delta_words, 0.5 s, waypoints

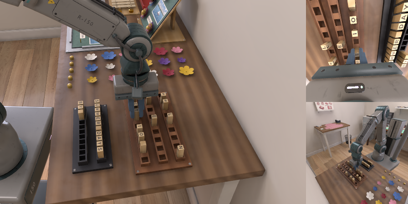R -32 564 567, 1 100 0, -98 1 -18, 13. Camera 611, 2 68 73, 100 -3 0

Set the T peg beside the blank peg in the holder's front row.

R left 30 up 50 tipaway 0 close 13
